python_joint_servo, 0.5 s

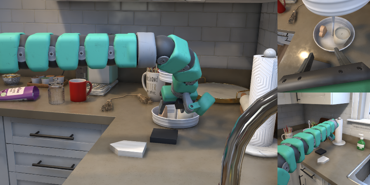R joints 19 30 4 0 41 32 85, 797 -140 84, 25 61 -75, 93 -36 1, 68. Torso joints 418. Camera 108 -942 424, 55 80 -26, 83 -56 1
arm.servo_j([0.337, 0.516, 0.078, 0.003, 0.717, 0.551, 1.481])
arm.gripper.move(0.068)
torso.move(0.418)

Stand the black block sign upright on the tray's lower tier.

arm.servo_j([0.346, 0.467, -0.015, 0.036, 0.320, 0.563, 1.287])
